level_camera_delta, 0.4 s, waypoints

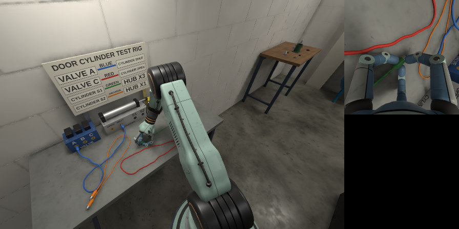R -188 696 495, -40 82 -41, -91 -28 32, 16, tips 0 -15 133, 14 8 133, -14 8 133. Base. Camera 704, 0 68 73, 100 0 0

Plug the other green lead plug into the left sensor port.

R500497500500500500484t500503497i496498497m504497497 B500500500
